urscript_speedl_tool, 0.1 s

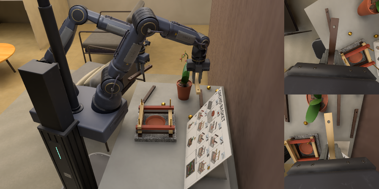R 245 692 1039, 0 100 0, 100 0 -9, 19. L -52 704 1188, 0 100 0, 76 0 -65, 19. Base. Camera 937, -4 59 81, 100 6 0

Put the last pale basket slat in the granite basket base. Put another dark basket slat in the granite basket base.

speedl(in_tool([-0.135, -0.227, 0.047, -0.03, 0.01, -0.04]), a=5) # right
rq_move(255) # right
speedl(in_tool([0.000, 0.000, 0.000, 0.00, 0.00, 0.00]), a=5) # left
rq_move(255) # left
set_base([0.000, 0.000, 0.00])
